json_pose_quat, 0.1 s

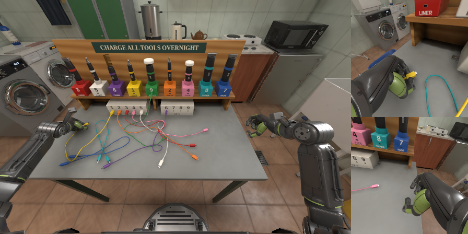R 448 -337 114, 17 42 -89, 96 -28 5, 17, tips 17 25 107, 17 69 107, 6 44 74, -10 40 66, -21 39 60. L 554 541 9, 40 -26 -88, -59 -80 -4, 2, tips 19 -34 107, 18 -59 109, 7 -43 69, -10 -40 61, -21 -40 55. Base. Head 0 46. Camera 102 1 557, 69 0 -72, 0 -100 0
{"right": {"position": [0.448, -0.337, 0.114], "rotation": [0.121, -0.773, -0.589, -0.202], "gripper": 0.017, "thumb": [0.017, 0.025, 0.107], "index": [0.017, 0.069, 0.107], "middle": [0.006, 0.044, 0.074], "ring": [-0.010, 0.040, 0.066], "little": [-0.021, 0.039, 0.060]}, "left": {"position": [0.554, 0.541, 0.009], "rotation": [0.061, 0.919, -0.307, 0.239], "gripper": 0.002, "thumb": [0.019, -0.034, 0.107], "index": [0.018, -0.059, 0.109], "middle": [0.007, -0.043, 0.069], "ring": [-0.010, -0.040, 0.061], "little": [-0.021, -0.040, 0.055]}, "base": [0.000, 0.000, 0.000], "head": [0.000, 0.801]}

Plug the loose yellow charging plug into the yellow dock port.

{"right": {"rotation": [0.120, -0.773, -0.589, -0.202], "little": [-0.022, 0.040, 0.059]}, "left": {"position": [0.556, 0.541, 0.025], "rotation": [0.080, 0.903, -0.300, 0.298], "gripper": 0.000, "thumb": [0.020, -0.054, 0.093], "index": [0.023, -0.036, 0.093], "middle": [0.007, -0.043, 0.066], "ring": [-0.010, -0.041, 0.058], "little": [-0.021, -0.040, 0.053]}, "head": [-0.002, 0.800]}
